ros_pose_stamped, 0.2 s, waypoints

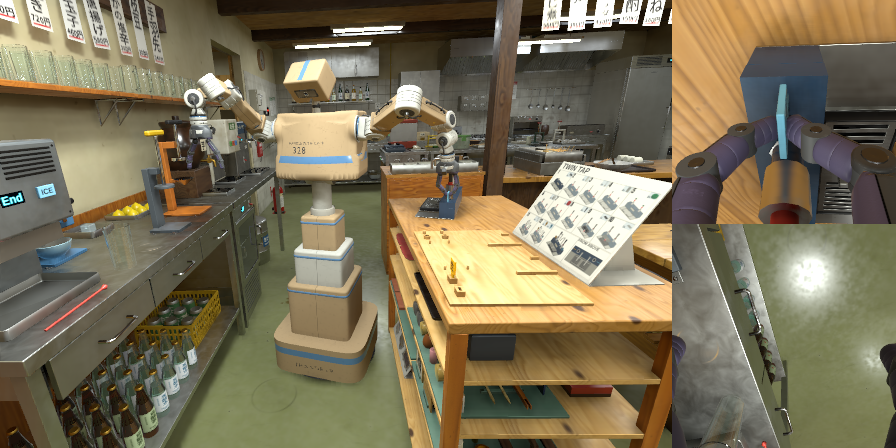R 489 -282 1140, 0 0 -100, 0 100 0, 126, tips 0 -74 146, 0 74 147. L 61 603 963, -18 8 -98, -12 -99 -5, 0, tips 0 7 145, 0 -8 146. Base. Camera 1578 591 1296, -91 -30 -30, -30 95 -4
right_pose: {position: {x: 0.4889, y: -0.2824, z: 1.1396}, orientation: {x: 0.001, y: -1.000, z: 0.000, w: 0.001}}
right_gripper: {position: 0.1261}
right_thumb: {thumb_x: 0.0000, thumb_y: -0.0744, thumb_z: 0.1461}
right_index: {index_x: 0.0000, index_y: 0.0737, index_z: 0.1467}
left_pose: {position: {x: 0.0611, y: 0.6025, z: 0.9631}, orientation: {x: -0.994, y: 0.056, z: 0.092, w: 0.033}}
left_gripper: {position: 0.0000}
left_thumb: {thumb_x: 0.0000, thumb_y: 0.0073, thumb_z: 0.1455}
left_index: {index_x: 0.0000, index_y: -0.0082, index_z: 0.1463}
base: {forward: 0.0000, left: 0.0000, turn_left: 0.000}

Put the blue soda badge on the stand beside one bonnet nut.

right_pose: {position: {x: 0.4889, y: -0.2823, z: 1.1395}, orientation: {x: 0.001, y: -1.000, z: 0.001, w: 0.002}}
right_index: {index_x: 0.0000, index_y: 0.0736, index_z: 0.1468}
left_pose: {position: {x: 0.0612, y: 0.6025, z: 0.9631}, orientation: {x: -0.994, y: 0.056, z: 0.092, w: 0.033}}
left_gripper: {position: 0.0008}
left_thumb: {thumb_x: 0.0000, thumb_y: 0.0093, thumb_z: 0.1455}
left_index: {index_x: 0.0000, index_y: -0.0102, index_z: 0.1463}
